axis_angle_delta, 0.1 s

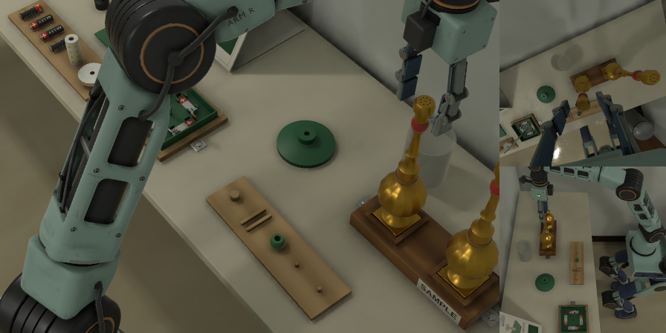R 570 -27 305, 0 0 -100, -8 -100 0, 63. Base. Camera -34 -475 1087, 36 50 -79, 81 -58 0

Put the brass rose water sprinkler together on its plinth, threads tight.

gripper: 7.0
base: 0.0 0.0 0.0
